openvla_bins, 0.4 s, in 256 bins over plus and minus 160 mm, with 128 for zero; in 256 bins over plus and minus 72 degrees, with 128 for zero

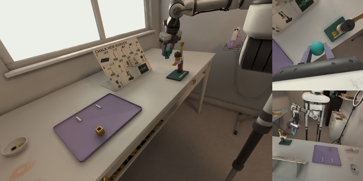R 180 -222 740, -1 65 76, 89 -34 30, 38. Base. Camera 436, -11 -85 -52

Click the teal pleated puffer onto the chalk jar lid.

176 96 154 130 133 131 68 128 128 128
